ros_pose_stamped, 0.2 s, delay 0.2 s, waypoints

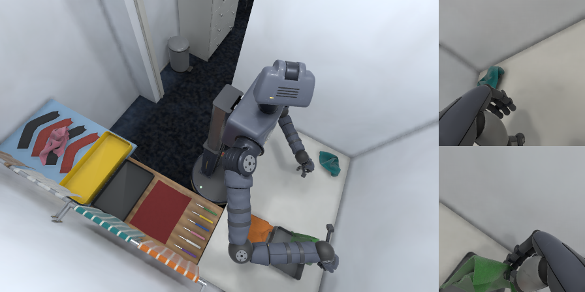R 614 -302 1114, 0 0 -100, 100 6 0, 1, tips 13 36 124, 22 52 126, 4 52 128, -13 47 122, -28 49 110. L 469 154 893, 0 0 -100, -90 -43 0, 40, tips 15 -19 124, 21 -75 125, 4 -74 125, -12 -75 122, -28 -77 109. Base. Camera 48 -497 2085, -10 38 -92, 85 51 12
right_pose: {position: {x: 0.6138, y: -0.3024, z: 1.1140}, orientation: {x: -0.685, y: -0.729, z: 0.001, w: 0.001}}
right_gripper: {position: 0.0009}
right_thumb: {thumb_x: 0.0129, thumb_y: 0.0361, thumb_z: 0.1241}
right_index: {index_x: 0.0219, index_y: 0.0518, index_z: 0.1260}
right_middle: {middle_x: 0.0041, middle_y: 0.0522, middle_z: 0.1277}
right_ring: {ring_x: -0.0130, ring_y: 0.0473, ring_z: 0.1219}
right_little: {little_x: -0.0276, little_y: 0.0491, little_z: 0.1097}
left_pose: {position: {x: 0.4690, y: 0.1539, z: 0.8927}, orientation: {x: -0.846, y: 0.532, z: 0.000, w: 0.001}}
left_gripper: {position: 0.0403}
left_thumb: {thumb_x: 0.0149, thumb_y: -0.0192, thumb_z: 0.1240}
left_index: {index_x: 0.0206, index_y: -0.0746, index_z: 0.1251}
left_middle: {middle_x: 0.0040, middle_y: -0.0745, middle_z: 0.1251}
left_ring: {ring_x: -0.0124, ring_y: -0.0746, ring_z: 0.1220}
left_little: {little_x: -0.0276, little_y: -0.0766, little_z: 0.1092}
base: {forward: 0.0000, left: 0.0000, turn_left: 0.000}

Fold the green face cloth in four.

right_pose: {position: {x: 0.6359, y: -0.2423, z: 1.1140}, orientation: {x: -0.680, y: -0.733, z: 0.000, w: 0.003}}
right_gripper: {position: 0.0000}
right_thumb: {thumb_x: 0.0226, thumb_y: 0.0816, thumb_z: 0.0964}
right_index: {index_x: 0.0180, index_y: 0.0256, index_z: 0.1113}
right_middle: {middle_x: 0.0055, middle_y: 0.0343, middle_z: 0.1175}
right_ring: {ring_x: -0.0129, ring_y: 0.0480, ring_z: 0.1217}
right_little: {little_x: -0.0275, little_y: 0.0495, little_z: 0.1096}
left_pose: {position: {x: 0.4698, y: 0.1541, z: 0.8924}, orientation: {x: -0.848, y: 0.530, z: 0.000, w: 0.000}}
left_gripper: {position: 0.0405}
left_thumb: {thumb_x: 0.0150, thumb_y: -0.0191, thumb_z: 0.1240}
left_index: {index_x: 0.0205, index_y: -0.0747, index_z: 0.1251}
left_middle: {middle_x: 0.0040, middle_y: -0.0746, middle_z: 0.1250}
left_ring: {ring_x: -0.0124, ring_y: -0.0747, ring_z: 0.1220}
left_little: {little_x: -0.0276, little_y: -0.0768, little_z: 0.1092}
